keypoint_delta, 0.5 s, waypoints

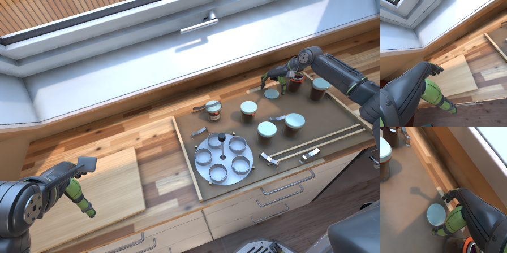R 294 667 725, 0 100 0, -74 0 67, 83, tips 15 -2 124, 24 96 126, 6 95 126, -10 40 66, -21 39 59. L -319 414 171, 0 100 0, 53 0 -85, 96, tips 15 12 123, 21 -106 124, 4 -106 125, -13 -107 122, -28 -104 102. Base. Camera 720, -12 77 63, 99 16 0

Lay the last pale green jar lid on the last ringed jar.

R499528498499500504506500499t500500500i500500500m500500500r500500500l500500500 L500500500t500500500 B500500500
